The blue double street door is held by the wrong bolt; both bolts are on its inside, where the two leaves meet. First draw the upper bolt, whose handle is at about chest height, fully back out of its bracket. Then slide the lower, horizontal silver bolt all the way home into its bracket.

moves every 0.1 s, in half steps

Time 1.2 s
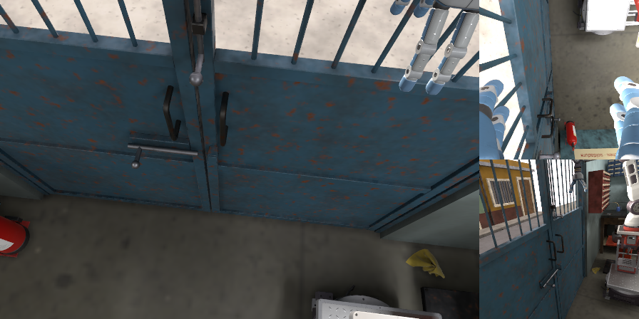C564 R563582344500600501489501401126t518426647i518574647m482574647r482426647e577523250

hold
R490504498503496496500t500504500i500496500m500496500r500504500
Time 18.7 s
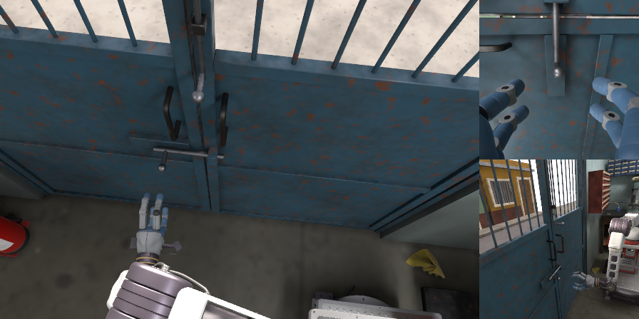C564 R442735330502509600500600491080t519452647i518548647m482547647r482452647e466638258

hold
hold
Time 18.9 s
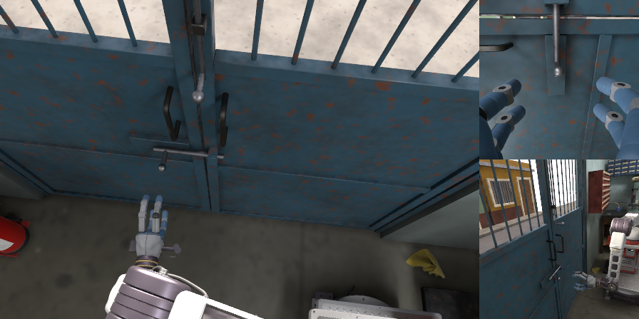C564 R442734328502509600500600491089t519448647i518553647m482552647r482447647e466638257

hold
hold
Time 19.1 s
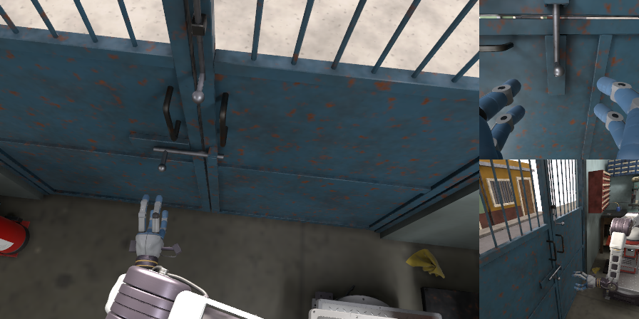C564 R442734328502509600500600491090t519447647i518553647m482553647r482447647e466638257

hold
hold
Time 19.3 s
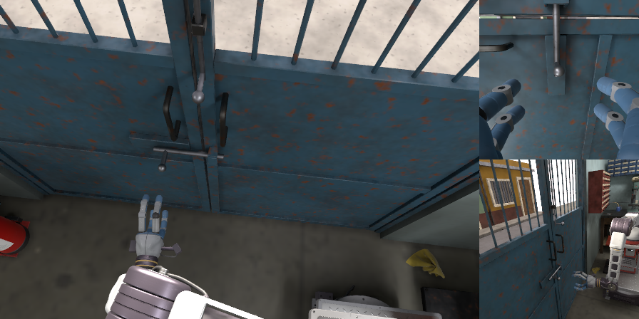C564 R442734328502509600500600491090t519447647i518553647m482553647r482447647e466638257

hold
hold
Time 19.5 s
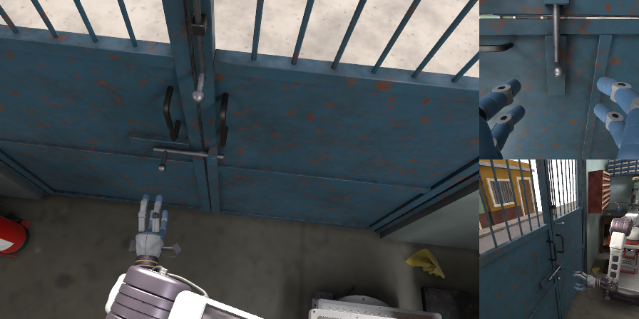C564 R442734328502509600500600491090t519447647i518553647m482553647r482447647e466638257

hold
hold
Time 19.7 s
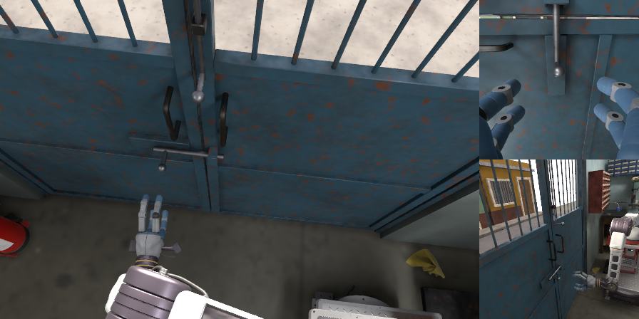C564 R442734328502509600500600491090t519447647i518553647m482553647r482447647e466638257

done
